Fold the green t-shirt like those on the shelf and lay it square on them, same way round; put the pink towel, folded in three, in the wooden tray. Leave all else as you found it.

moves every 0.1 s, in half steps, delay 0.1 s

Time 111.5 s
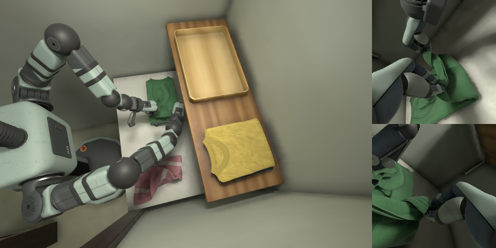C571 R511714341507594533521466592001t511529605i518541605m504545606r489538602e469639255 L480714333508600503406509468000t511468605i514456606m504456605r489462603e415617351

R514498464500510500500e508498473 L511500475500510500500 B500494524
R514498464500508500500 L513498474500510500500 B500494524
R514500464500508500500 L513498474500510500500 B500493524
R516498464500510500500 L513500474500510500500 B500493525
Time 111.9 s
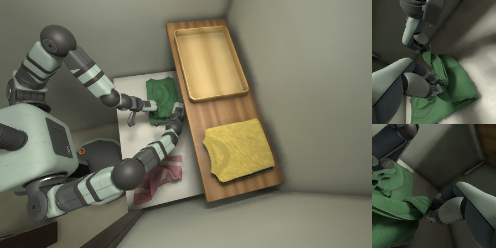C571 R511714341507594533521466592001t511529605i518541605m504545606r489538602e472637254 L480714333508600503406508468000t511468605i514456606m504456605r489462603e412618350

R515498462500510500500 L513500474500508500500 B500493525
R514498464500510500500 L513498474500508500500 B500494525
R514498464500510500500 L513498474499510499500 B500494524
R514500464500510500500 L511498475499510499500 B500493524
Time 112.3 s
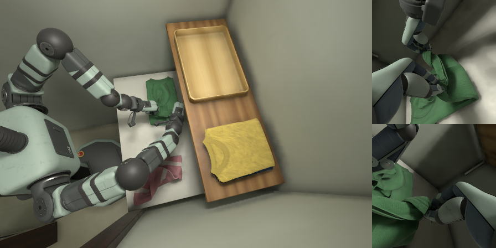C571 R510715341507594533521466592001t511529605i518541605m504545606r489538602e475635254 L480714333508600503406508467000t511468605i514456606m504456605r489462603e410619348

R514498467500508500500 L511498475500510500500 B500493524
R515498465500508500500 L513498474500510500500 B500494524
R515498465500510500500 L511500475500508500500 B500494523
R512498468500510500500 L512500478500508500500 B500494523
